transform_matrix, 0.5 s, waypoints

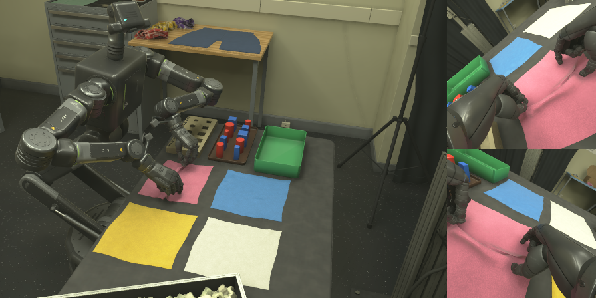R 364 -265 16, 3 26 -97, 100 0 3, 32, tips 15 14 124, 15 79 125, 6 43 75, -10 40 66, -21 39 59. L 365 -107 35, -1 -14 -99, -97 23 -2, 0, tips 14 -40 124, 21 -49 125, 4 -49 124, -12 -51 122, -28 -53 109. Base. Camera 812 -1431 932, -19 84 -51, 97 24 4
right matrix: -0.003 1.000 0.027 0.364 0.966 -0.005 0.260 -0.265 0.260 0.027 -0.965 0.016; gripper: 0.032; thumb: 0.015 0.014 0.124; index: 0.015 0.079 0.125; middle: 0.006 0.043 0.075; ring: -0.010 0.040 0.066; little: -0.021 0.039 0.059
left matrix: -0.232 -0.973 -0.013 0.365 -0.963 0.232 -0.136 -0.107 0.136 -0.020 -0.991 0.035; gripper: 0.000; thumb: 0.014 -0.040 0.124; index: 0.021 -0.049 0.125; middle: 0.004 -0.049 0.124; ring: -0.012 -0.051 0.122; little: -0.028 -0.053 0.109
base: 0.000 0.000 0.000

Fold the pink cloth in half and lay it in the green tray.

right matrix: -0.002 1.000 0.026 0.364 0.966 -0.005 0.260 -0.264 0.260 0.026 -0.965 0.014; thumb: 0.016 0.014 0.125; ring: -0.010 0.041 0.066
left matrix: -0.232 -0.973 -0.012 0.365 -0.963 0.232 -0.136 -0.107 0.136 -0.020 -0.991 0.035; thumb: 0.015 -0.043 0.123; index: 0.022 -0.049 0.125; middle: 0.004 -0.048 0.125
